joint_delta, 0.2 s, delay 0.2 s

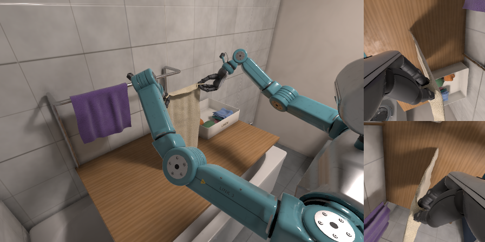R joints 96 16 -34 49 75 -91 147, 693 -112 451, 50 86 -12, -6 -10 -99, 0, tips 14 36 125, 22 49 125, 5 48 126. L joints 96 15 -33 49 74 -91 147, 693 111 451, 50 -86 -12, 6 -11 99, 0, tips 14 -38 125, 21 -50 126, 4 -49 126. Torso joints 305. Base. Camera 109 539 762, 64 -57 -51, -67 -74 -1

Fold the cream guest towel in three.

R438550488655519471574500t502514496i498490495m500494497 L435550492655524471568500t503485495i499510496m501506497 B500500500
